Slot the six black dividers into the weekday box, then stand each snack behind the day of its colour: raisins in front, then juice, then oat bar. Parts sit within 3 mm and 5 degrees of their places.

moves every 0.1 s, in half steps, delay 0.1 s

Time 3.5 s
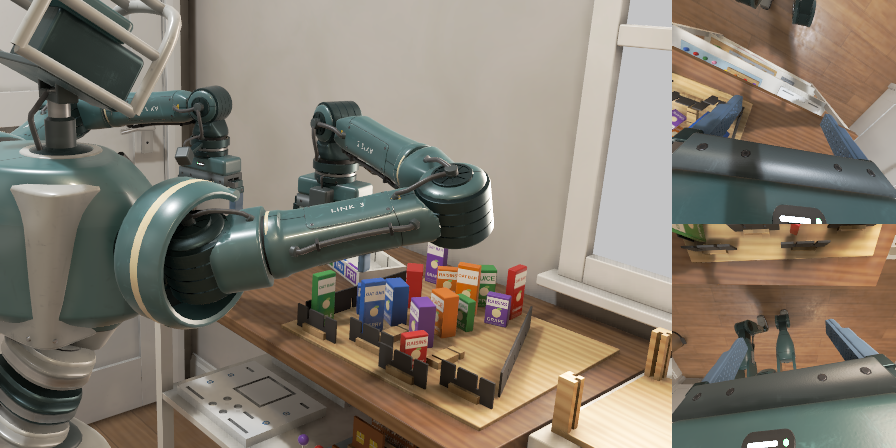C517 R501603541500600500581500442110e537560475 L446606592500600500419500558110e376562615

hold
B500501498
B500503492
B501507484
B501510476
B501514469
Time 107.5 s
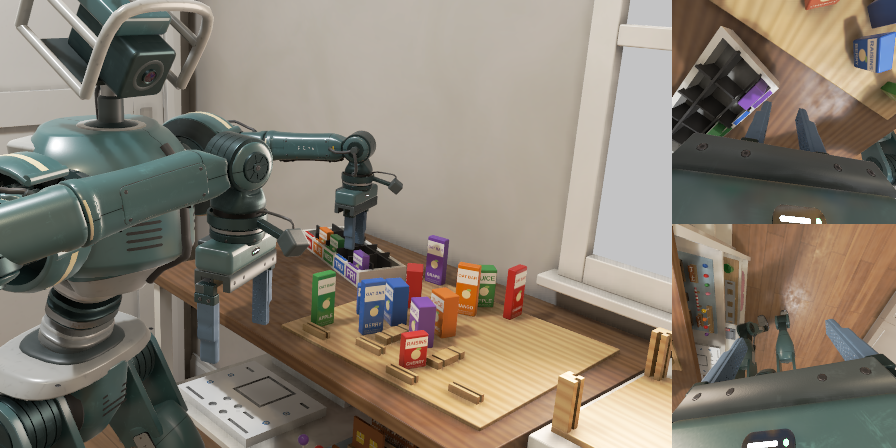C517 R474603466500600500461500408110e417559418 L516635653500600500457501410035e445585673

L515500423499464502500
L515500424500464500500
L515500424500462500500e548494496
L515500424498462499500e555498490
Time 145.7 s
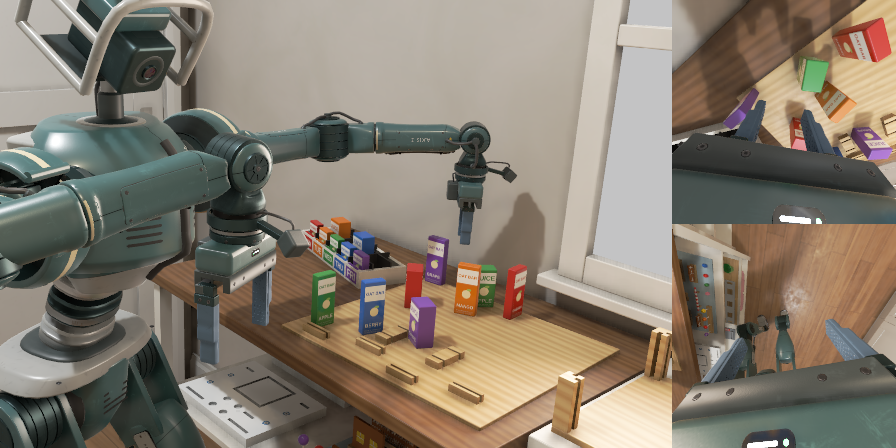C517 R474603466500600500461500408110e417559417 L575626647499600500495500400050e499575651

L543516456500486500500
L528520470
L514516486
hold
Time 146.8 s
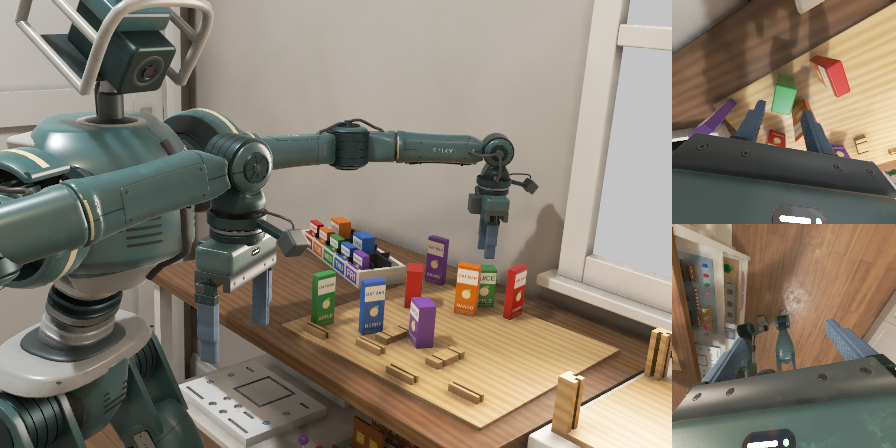C517 R474603466500600501461500408110e417559417 L583630638499600500504500400050e509577639

L502556501
L500548500
L500528500
hold
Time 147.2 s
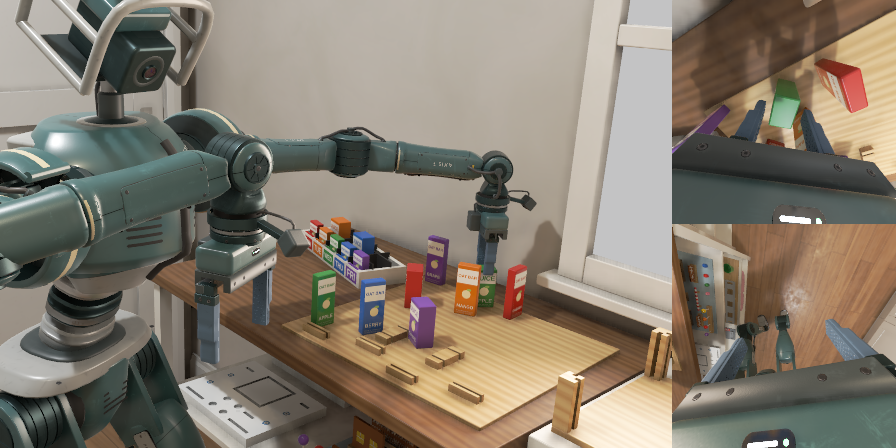C517 R474603466500600501461500408110e417559417 L584641638499600500505500400050e509580638

hold
L500498500500500500482
hold
L500500500
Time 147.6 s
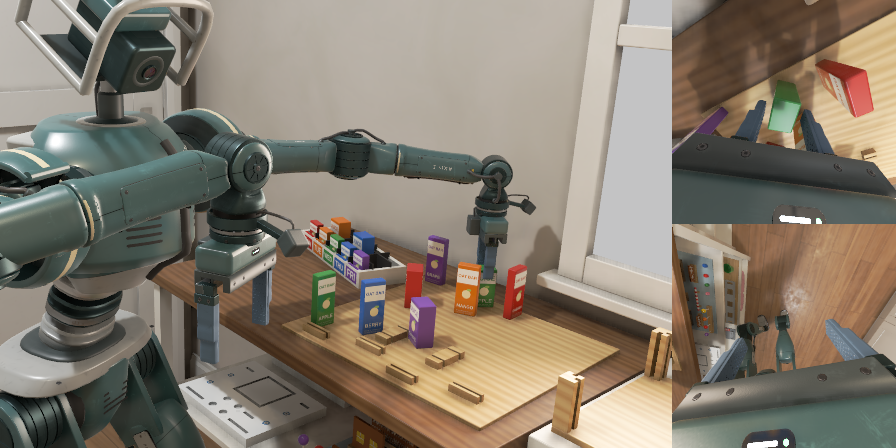C517 R474603466500600501461500408110e417559417 L584641638499600500505500400041e509580638

hold
hold
hold
L497472501
L496442505
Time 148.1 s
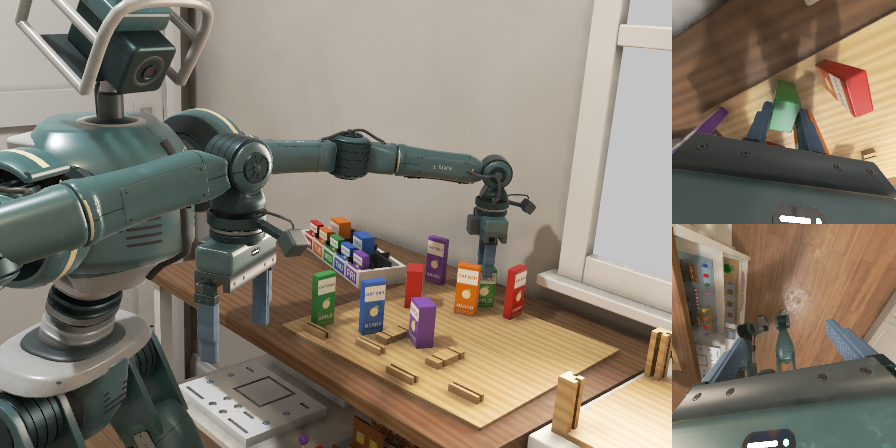C517 R474603466500600501461500408110e417559417 L584641638499600500505500400033e509580638

L490420511
L481414518500500500497
L469418527500504500496
L459428536500508500508
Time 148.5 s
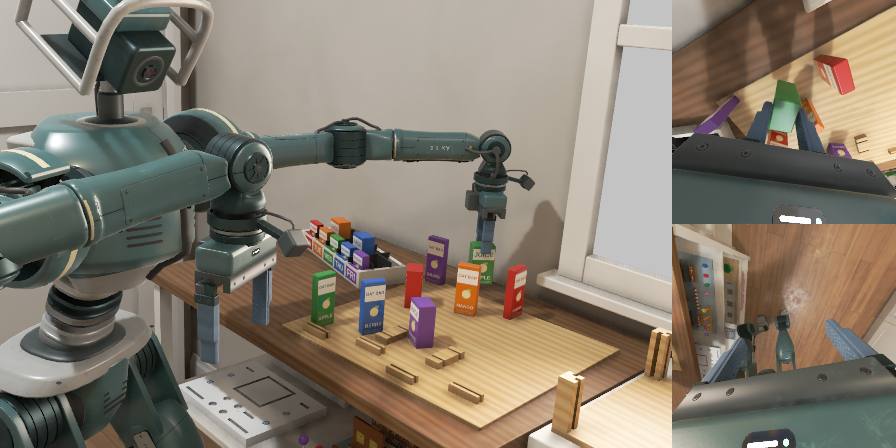C517 R474603466500600501461500408110e417559417 L581624641499600500505500400033e505574644

L455442543500520500500
L451452548500532500500
L443464552500538500500
L437472556499540502500
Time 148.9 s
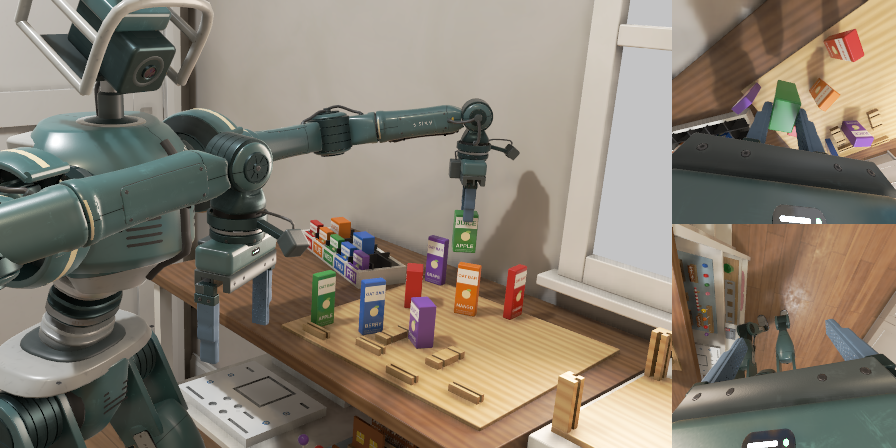C517 R474603466500600501461500408110e417559417 L572613649500600500491500400033e499572651

L433476563499538502500
L432478565500538500500
L429480566500538500500
L429482566500540500500
